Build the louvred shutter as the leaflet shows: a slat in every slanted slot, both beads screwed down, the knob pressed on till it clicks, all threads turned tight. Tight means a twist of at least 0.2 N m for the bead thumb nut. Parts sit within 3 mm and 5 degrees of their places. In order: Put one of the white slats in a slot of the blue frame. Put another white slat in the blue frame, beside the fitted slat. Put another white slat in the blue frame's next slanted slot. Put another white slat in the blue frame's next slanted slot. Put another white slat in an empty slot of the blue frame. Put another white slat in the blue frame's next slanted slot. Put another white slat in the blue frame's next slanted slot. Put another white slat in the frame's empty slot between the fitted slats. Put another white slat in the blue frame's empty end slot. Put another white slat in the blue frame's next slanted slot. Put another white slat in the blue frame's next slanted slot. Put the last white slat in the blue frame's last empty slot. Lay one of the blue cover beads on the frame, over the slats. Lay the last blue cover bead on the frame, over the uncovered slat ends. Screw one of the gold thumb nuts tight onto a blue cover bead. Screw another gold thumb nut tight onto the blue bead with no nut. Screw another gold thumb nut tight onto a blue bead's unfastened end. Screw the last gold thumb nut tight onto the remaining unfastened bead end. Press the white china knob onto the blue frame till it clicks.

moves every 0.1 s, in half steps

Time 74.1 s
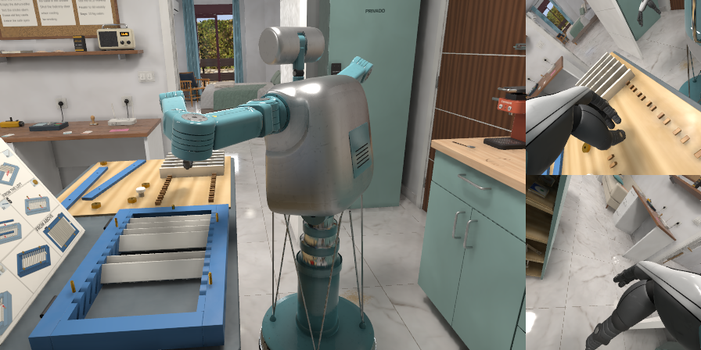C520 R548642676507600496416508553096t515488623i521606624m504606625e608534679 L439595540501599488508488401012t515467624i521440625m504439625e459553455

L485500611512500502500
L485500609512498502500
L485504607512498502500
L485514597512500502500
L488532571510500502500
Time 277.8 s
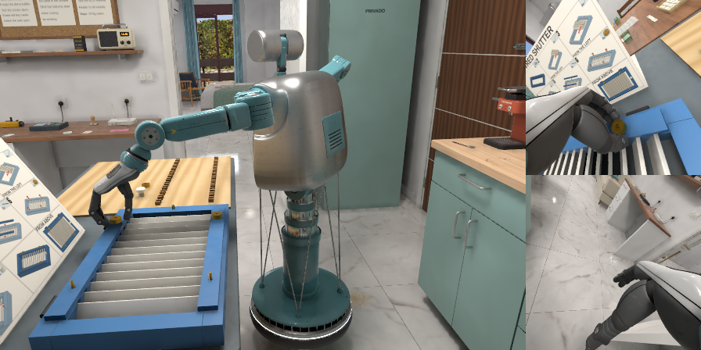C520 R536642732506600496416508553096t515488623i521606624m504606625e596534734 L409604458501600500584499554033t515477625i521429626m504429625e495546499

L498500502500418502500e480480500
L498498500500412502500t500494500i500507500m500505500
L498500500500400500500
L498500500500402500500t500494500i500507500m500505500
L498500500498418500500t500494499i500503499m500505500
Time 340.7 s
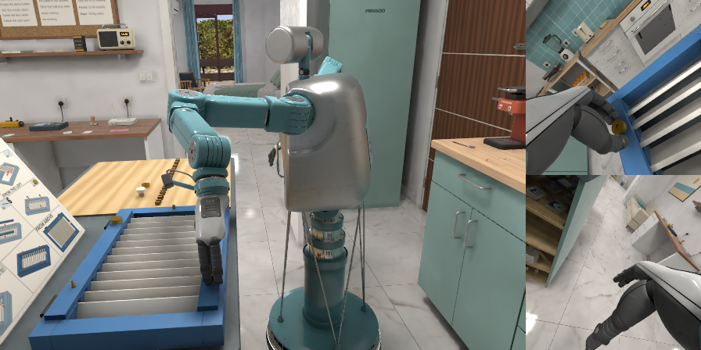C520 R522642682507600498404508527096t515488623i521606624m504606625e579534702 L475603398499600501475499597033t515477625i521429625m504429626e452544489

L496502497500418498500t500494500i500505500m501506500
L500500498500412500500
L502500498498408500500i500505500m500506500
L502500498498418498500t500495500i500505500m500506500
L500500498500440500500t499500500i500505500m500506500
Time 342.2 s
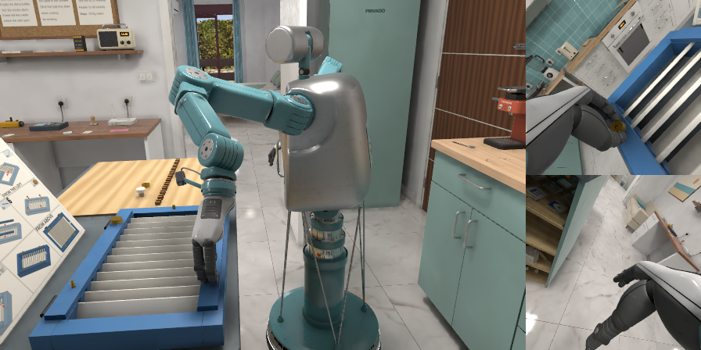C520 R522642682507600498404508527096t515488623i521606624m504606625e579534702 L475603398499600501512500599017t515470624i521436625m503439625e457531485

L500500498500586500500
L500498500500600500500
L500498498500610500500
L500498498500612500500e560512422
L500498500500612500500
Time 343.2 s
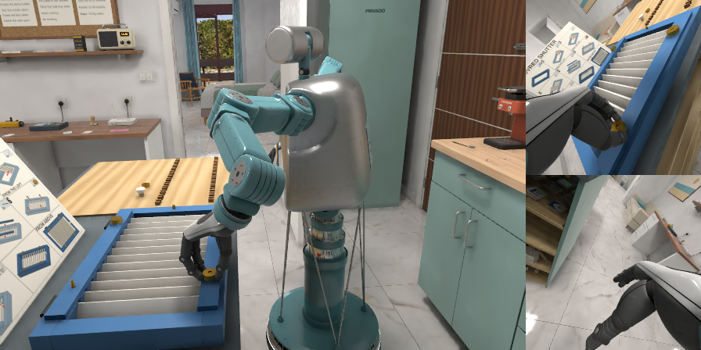C520 R522642682507600498404508527096t515488623i521606624m504606625e579534702 L475603398499600500591501458018t516471625i522435626m504439625e485541452

Lt500501500i500499500m500499500
L502500500500498498500t500502500i500499500m500498500
L502500500500452498500t499502500i500498500m500497500e469468525
L500500500500414498500t499503500i500497500m500496500
L500498502500394498500t499505500i500494500m500492500
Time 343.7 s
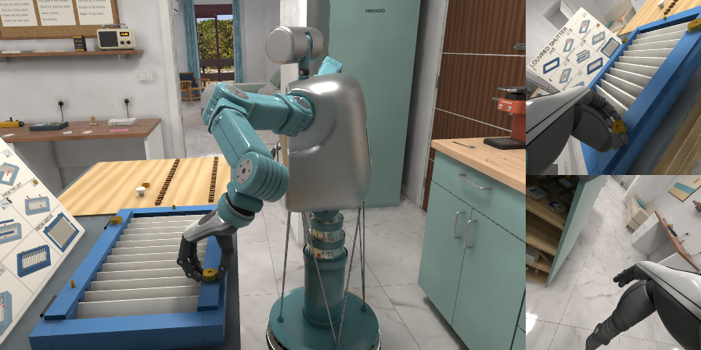C520 R522642682507600498404508527096t515488623i521606624m504606625e579534702 L475603397500600500600500490025t516474625i522432626m503436625e482539454

L500498502500388498500i500496500
L502500502500386500500t499502500
L502502502500388500500e439466574
L502500500500388498500
L502500500500388498500
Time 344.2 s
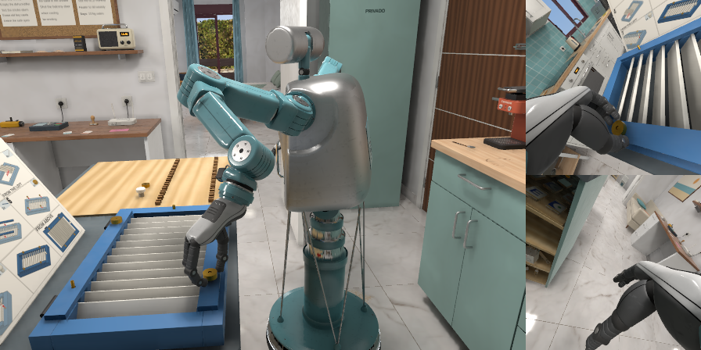C520 R522642682507600498404508527096t515488623i521606624m504606625e579534702 L475603398500600500558500581033t515477625i522429626m503430625e465529472

L500500500500396498500e451498572
L500500500500412498500e471490554
L500500500500422498500
L500500500498428498500
L496500497498430498500e463564536
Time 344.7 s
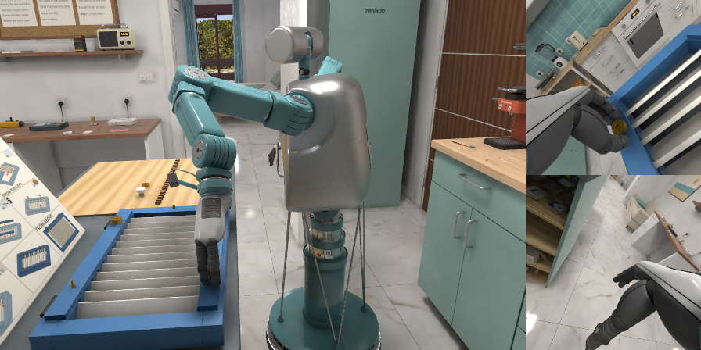C520 R522642682507600498404508527096t515488623i521606624m504606625e579534702 L475603398500600500485500599033t515477625i522429626m503430625e456531486

L496500497500432500500e462600529
L498500498500426500500t500493500i500506500m501504501e473622515
L500500500500414500500i500507500e491614496
L502500500500406500500t500493499i500507499m501505500
L502500500498416500500t500494500i500507500m500506500
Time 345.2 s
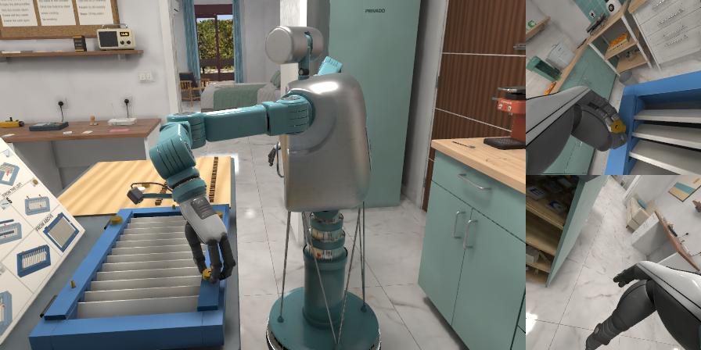C520 R522642682507600498404508527096t515488623i521606624m504606625e579534702 L475603398500600500422500563022t515472625i522435626m504434626e451557488

L502500498498440500500t500499500i499502500m500506500
L502500498500488500500m500505500
L500500500502534502500t501493498i499504498m500501499
L498500502502568502500t502484495i500509497m500502498e483462537
L498500500500586502500t501478493i500513496m500504498e485430536
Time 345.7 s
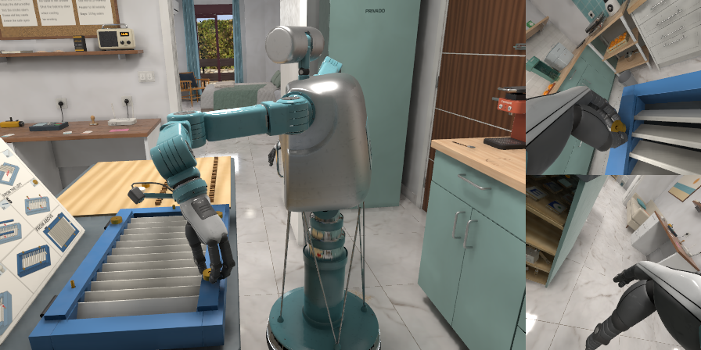C520 R522642682507600498404508527096t515488623i521606624m504606625e579534702 L475603398500600501434499575019t516471624i521437626m504437625e451556488

L500500500498586500500t501479493i499514496m500506498
L502500500498580500500m500506497e510410500
L502500500500576498500
L502500500500576498500e521442474
L502500500500578500500t500480493
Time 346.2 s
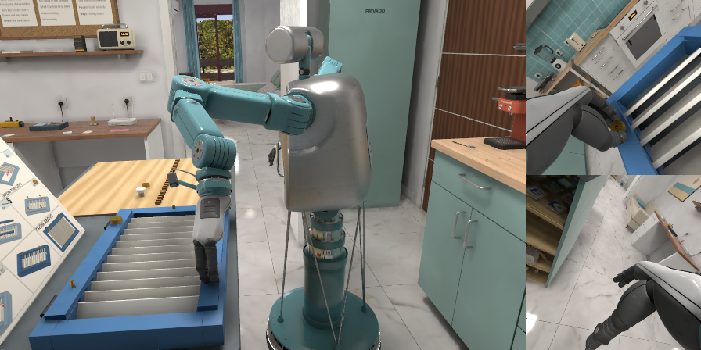C520 R522642682507600498404508527096t515488623i521606624m504606625e579534702 L475603398500600500500500600018t516470624i521437626m504437625e454536487

L502500498500580500500
L502498498500590500500
L500498498500604500500
L500498498500612500500
L500498498500612500500
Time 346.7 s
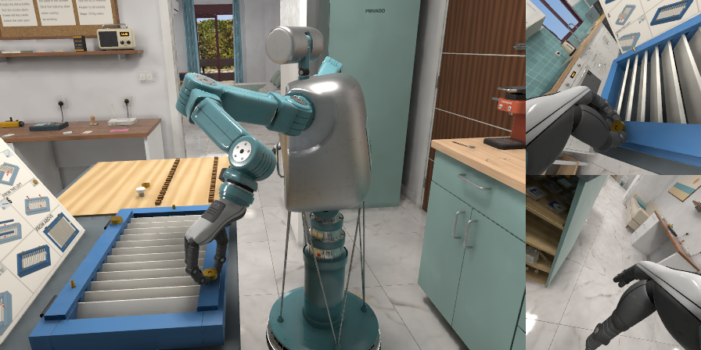C520 R522642682507600498404508527096t515488623i521606624m504606625e579534702 L475603398500600500578500563018t516470624i521437626m504438625e464534472

L500498498500612500500
L500498498500614500500t499480493i500513495m501505498
L500498498502614500500e572532432
L500498498502612500500t498483495i499511496m501504499
L500498498500594500500t499492498i499504499m500502499
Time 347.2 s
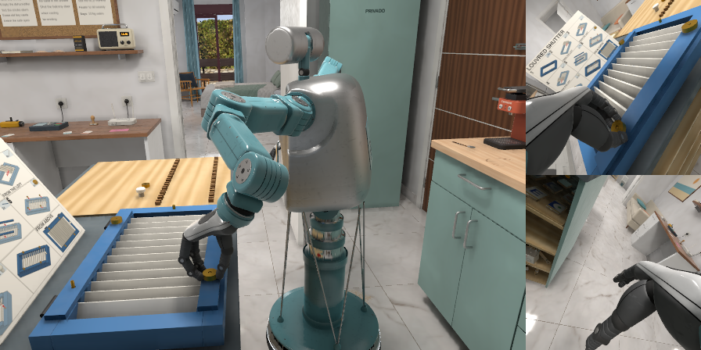C520 R522642682507600498404508527096t515488623i521606624m504606625e579534702 L475603398500600500595500469018t516471624i522437625m504437625e481542454

L500498498500572500500t500501500i499500500m499500500
L500498500500544498500i500499500m499499500
Lt499502500i500499500m500498500
Lt499502500i500499500m500497500
Lt499504500i499496500m500495500
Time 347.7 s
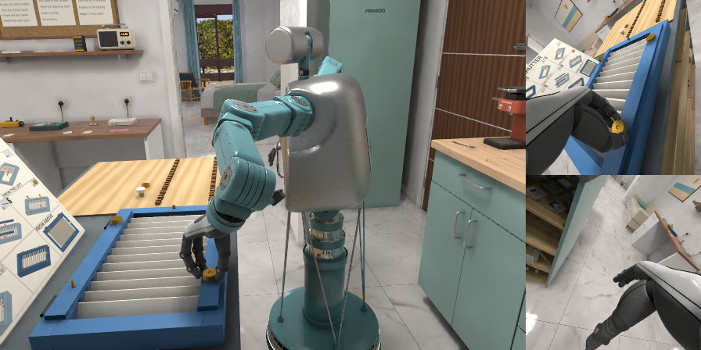C520 R522642682507600498404508527096t515488623i521606624m504606625e579534701 L475603398500600500584500445024t517474625i521434626m504435625e488546450

L502500500t498505499i499493499m500494500
Lt498503499i500495499
Lt499501500
L500500500500494500500
L500502500500480500500
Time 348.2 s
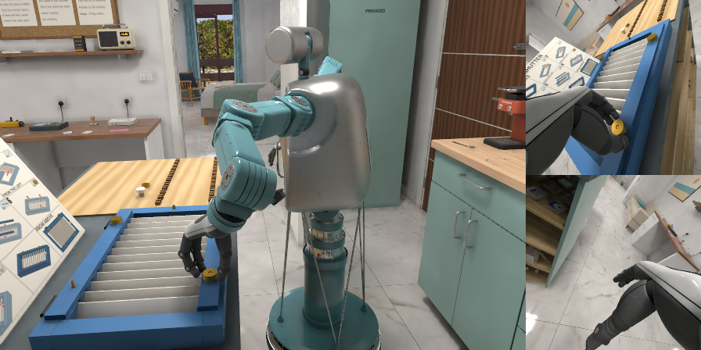C520 R522642682507600498404508527096t515488623i521606624m504606625e579534702 L475603398500600500586500448033t515478624i521429625m504430625e488546450

L500502500500454500500
L500500500500420500500
L500498502500396500500e433454554
L500498502500388500500
L500500502500386500500
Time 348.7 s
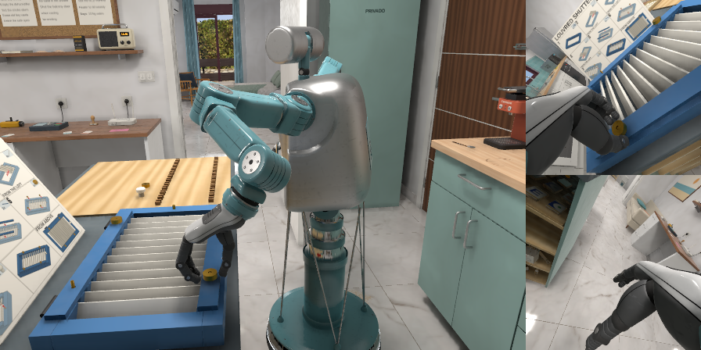C520 R522642682507600498404508527096t515488623i521606624m504606625e579534702 L475603398500600500596500528033t515477624i521429625m504430625e474538460

L502502500500388498500
L502500500500388498500e440478576
L500500500500388500500
L500500502500392500500
L500500500500404498500e461502566
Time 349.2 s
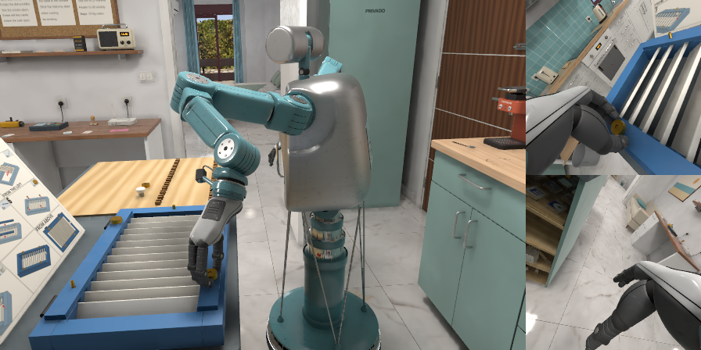C520 R522642682508600498404508527096t515488623i521606624m504606625e579534702 L475604398499600501527500596033t515477624i521429625m504430625e458534480

L498500500500414498500e476496548
L498500498500420498500
L498498498498424498500
L498498498498426498500t500499500i500499500e471588525
L498500500500420500500t500494500i500504500m500504500e480612510
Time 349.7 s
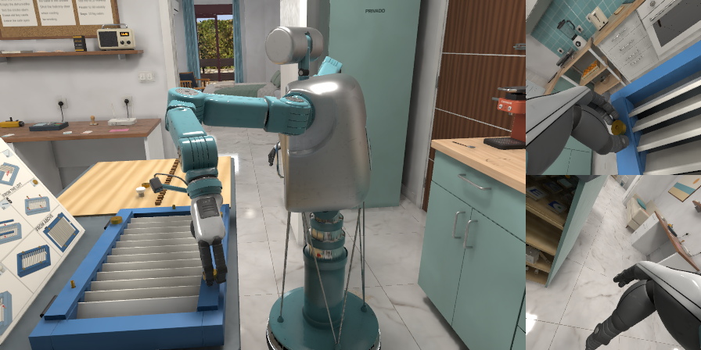C520 R522642682507600498404508527096t515488623i521606624m504606625e579534701 L475603398500600500458500591033t515477624i521429625m504430625e451543490

L500502500500410500500
L502502498500408500500t500495500m500504500
L502498498498422500500t500495500i500504500m500504500
L502498498498452500500t499500500m500504501
L500500498500502502500i500504500m500504500
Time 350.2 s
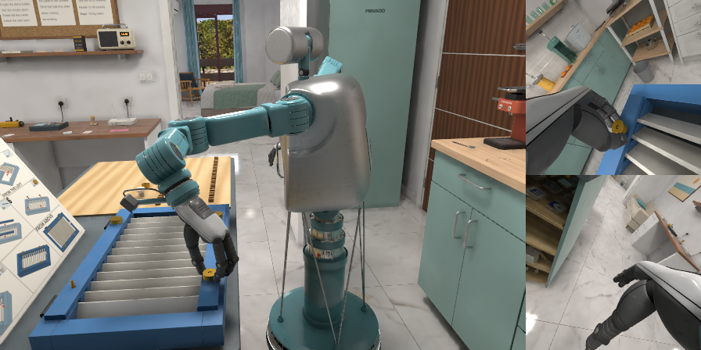C520 R522642682507600498404508527096t515488623i521606624m504606625e579534702 L475603398501600500413501550023t514473625i521435625m504436625e453559484

L498500498502546502500t501500499i500504500m500505500
L498500500502572502500m500506500e483456537
L498500500500584502500i500499500m500502500e490422531
L498500502500584502500t500492499i500503499
L498500502498578500500t501484496i499509497m501501498
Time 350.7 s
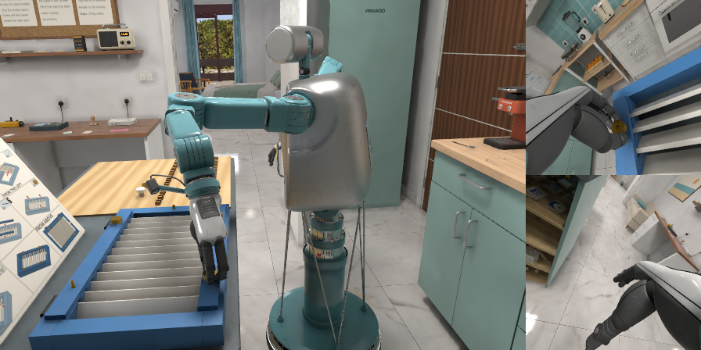C520 R522642682507600498404508527096t515488623i521606624m504606625e579534702 L475603398499600501463499593019t515472624i521435625m504439626e451546490

L500502500498574500500t502479494i499513496m501506497e520428483
L500500500500576500500t502481494i499513496e521450474
L500500500500578500500i499514496m500507497
L500500500500582500500
L498500500500594500500
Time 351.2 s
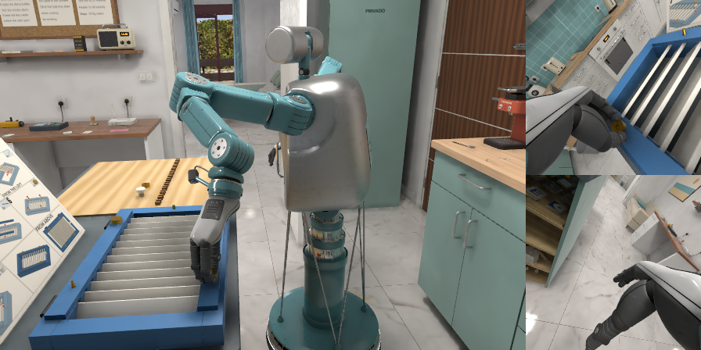C520 R522642682507600498404508527096t515488623i521606624m504606625e579534702 L475603398500600501533499594017t515470624i521436626m504440625e457534482

L498500500500606500500
L500500500500610500500e556502423
L500500500500610500500
L500500500500612502500
L500500500500612502500
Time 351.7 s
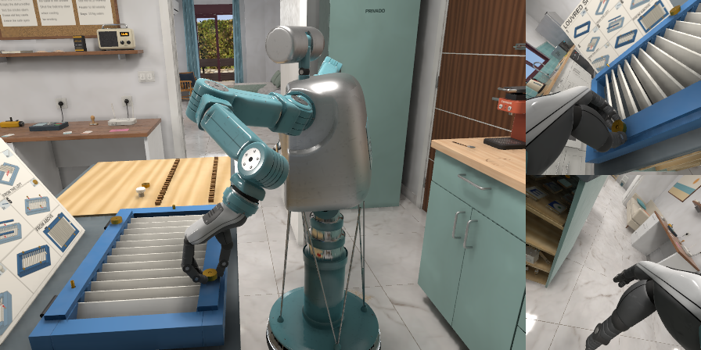C520 R522642682507600498404508527096t515488623i521606624m504606625e579534702 L475603398500600500598500522017t515470624i520436625m504440625e471536463

L500500500500610500500
L500500500500606500500t501486496i500510497m501504498
L502500500500588500500t500495499i500503499m500501500
L502500502500562500500t500501500i500499500m500499500
L502500502500520500500t500502500m500499500
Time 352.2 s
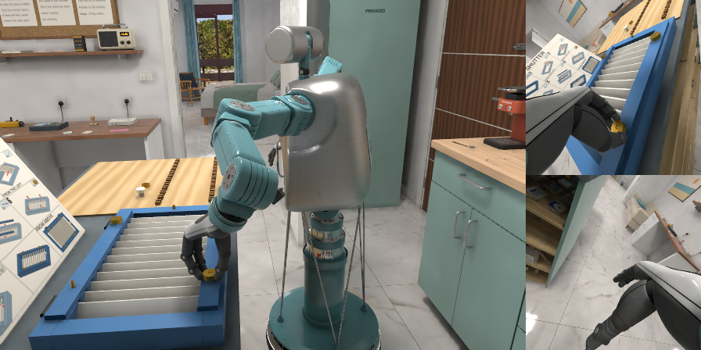C520 R522642682507600498404508527096t515488623i521606624m504606625e579534702 L475603398500600500585500448020t515472624i521434626m504439625e486546450

L500500500500478500500t500502500i500499500m500498500
L498500500500432500500t500502500i500498500m500498500e455466530
L498500500500400500500t500505500i500495500m500493500
L500498500500388500500m500492500
L500498500500388500500
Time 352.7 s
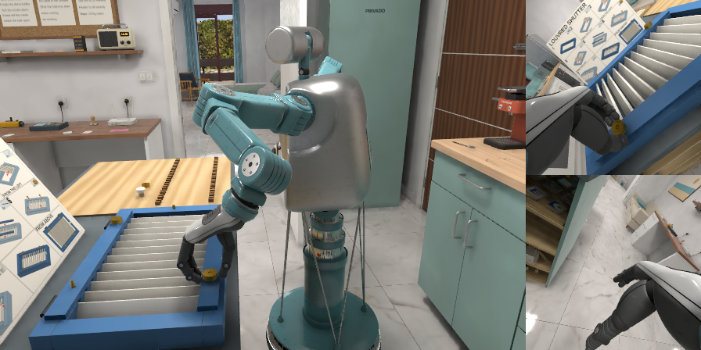C520 R522642682507600498404508527096t515488623i521606624m504606625e579534702 L475603398500600500598500519031t515477624i521430626m504431625e475539459

L500500500500388500500e435464573
L500500502500386498500
L500500502500386498500
L500500500498390498500
L500500500498400498500e458500567
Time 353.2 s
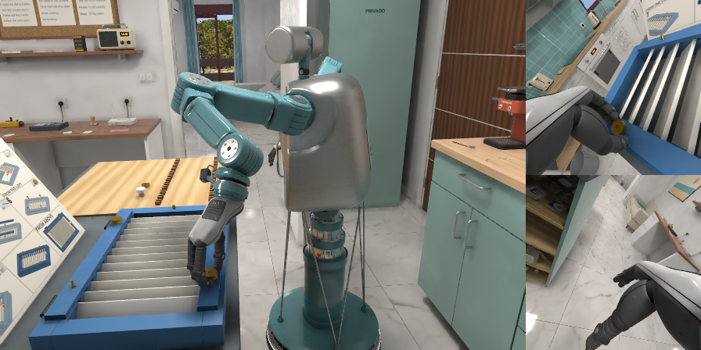C520 R522642682508600498404508527096t515488623i521606624m504606625e579534702 L475604398500600500534500594033t515477624i521429626m504429625e459534479

L498500500500410498500e473492554
L498500500500416500500
L496498497498422500500
L496498497498428498500e470576529
L498500498500426498500t500496500i500505500m501504500e474616519
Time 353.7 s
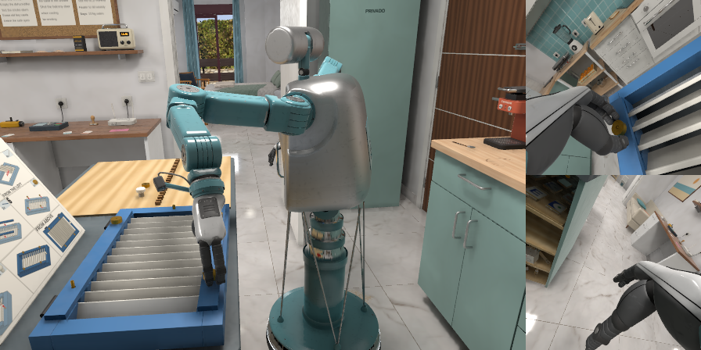C520 R522642682507600498404508527096t515488623i521606624m504606625e579534702 L475603398500600500463500593033t515477624i521429626m504429625e452541490

L498502500500416500500t500495500i500507500m501505500
L500502500500408500500m500505500
L502498498498416500500t500496500i500507499m500505499
L502498498498434500500t500496500i500502499m500505500
L500500500500478500500t500501500m500505500
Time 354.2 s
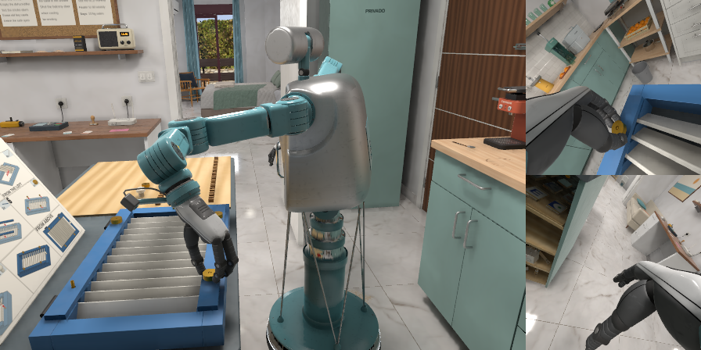C520 R522642682507600498404508527096t515488623i521606624m504606625e579534701 L475603398501600500413501549021t514473625i521436625m504437625e453560484

L500500500502526502500m500504500
L498500502502562502500m500505500
L498500502500582502500t501493498i500503499m500501499e485442538
L498500500498588500500t501486497i500508498m500503498e493408525
L498500500498582500500t502479494i500513496m500505497
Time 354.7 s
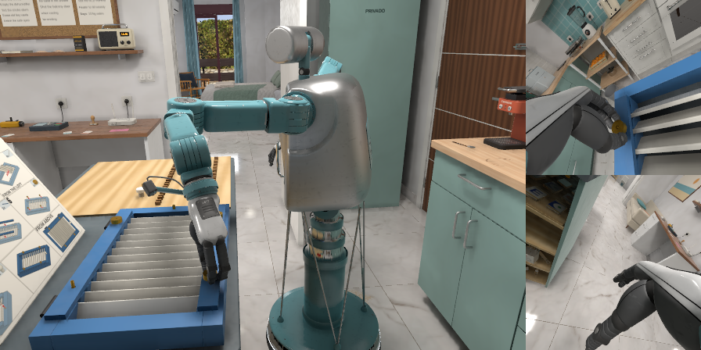C520 R522642682507600498404508527096t515488623i521606624m504606625e579534702 L475603398500600500458500591019t515472624i521436625m504439625e451548490

L498500500498576500500m501507497e521406486
L498500500500574500500e536404472
L500500500500574500500
L500500500500572500500
L498500500500578498500
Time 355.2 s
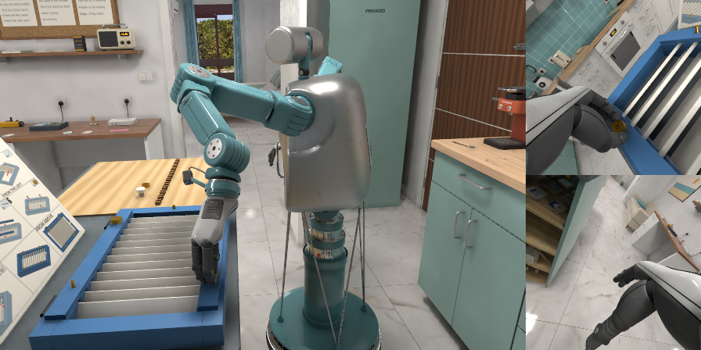C520 R522642682507600498404508527096t515488623i521606624m504606625e579534701 L475603398500600500523500597018t515471624i522436625m504439625e458529483

L498500500500594500500
L498500500500606500500t502484496i499511497m500506498e551500428
L500500500500610500500t502482494i498512496m500507497
L500500500500612500500
L500500502500612502500t502481494m500506497
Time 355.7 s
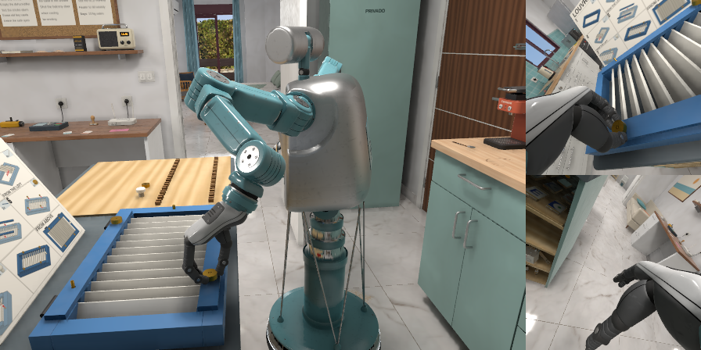C520 R522642682507600498404508527096t515488623i521606624m504606625e579534702 L475603398501600500593500536018t516471624i521437625m504440625e471531465

L500500502500610502500
L500500500500610500500
L500500500500602500500t500489497i500507498m501503499
L502500500502582500500t500498500i500501500m500501500
L502500500500556500500t500501500i500499500m500499500
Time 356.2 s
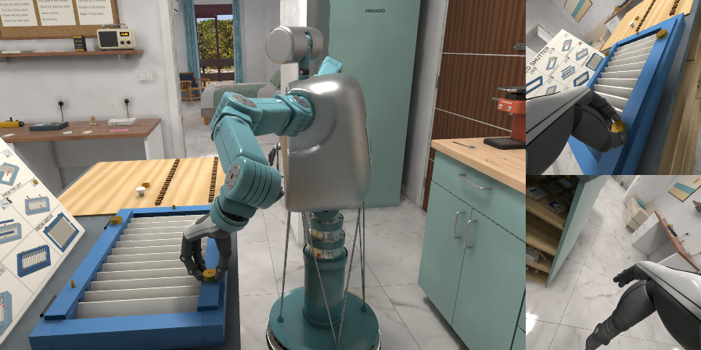C520 R522642682507600498404508527096t515488623i521606624m504606625e579534702 L475603398500600500587500451019t516472624i521435625m503439625e487543451

L502500502500526500500t500502500i500499500m500499500
Lt500502500i500499500m500498500
L500500500500500500500t500503500i500498500m500498500
Lt500505500i500495500m500492499
Lt500503500m501491499
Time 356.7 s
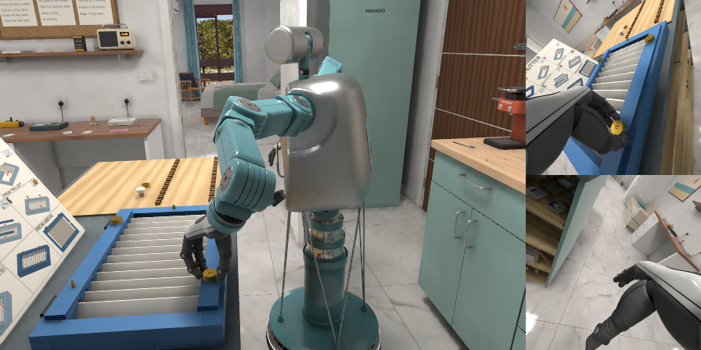C520 R522642682507600498404508527096t515488623i521606624m504606625e579534702 L475603398500600500583500445029t516476624i521431625m503433625e489545449

hold
Lm501498500
hold
L498498500m500501501
hold
L498500500
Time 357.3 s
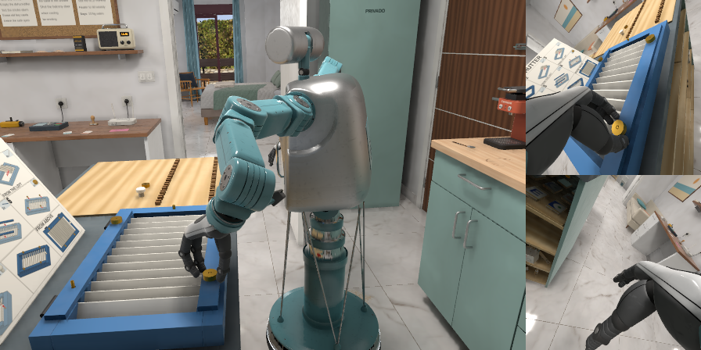C520 R522642682507600498404508527096t515488623i521606624m504606625e579534702 L475603398500600500583500445033t516477624i521429625m504429625e489545449

hold
hold
L500500500500484500500e493482505
L500500500500464500500
L500500500500432500500
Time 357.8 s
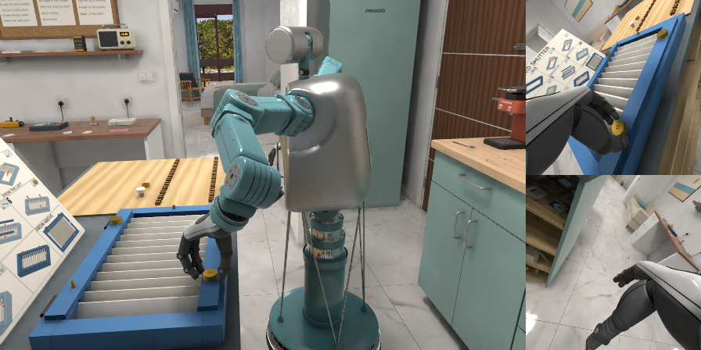C520 R522642682507600498404508527096t515488623i521606624m504606625e579534702 L475603398500600500592500461033t516477624i521429625m504429626e487542451

L500500500500404500500
L500498502500390500500
L500498502500388500500
L500500500500386498500
L502502500500386498500e439474574
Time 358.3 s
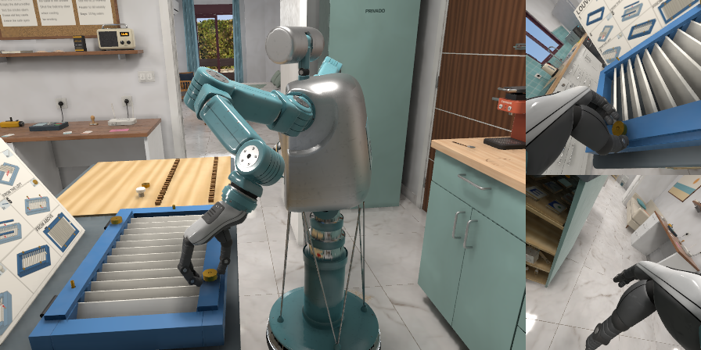C520 R522642682507600498404508527096t515488623i521606624m504606625e579534702 L475603398500600500582500558033t516477624i521429625m504429626e471531466

L502500500500388498500
L502500502500390498500e449490574
L500500500498404498500
L500500500498418498500e472496550
L498500500500424500500
